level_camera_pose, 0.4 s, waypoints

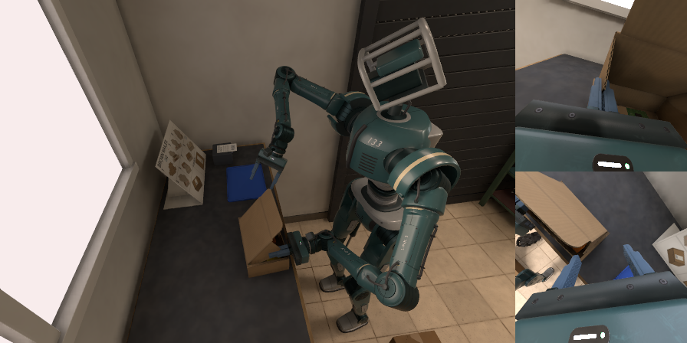R -27 700 785, -45 82 -35, -87 -32 37, 78. L -3 827 539, -98 0 -22, -22 -2 98, 2. Base. Camera 944, -4 64 77, 100 6 0
R493675446455582465413468537078 L499707385402500478478498598002 B500500500

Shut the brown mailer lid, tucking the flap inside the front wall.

R490667430483598487402482497078 L499707385403501478478498597001
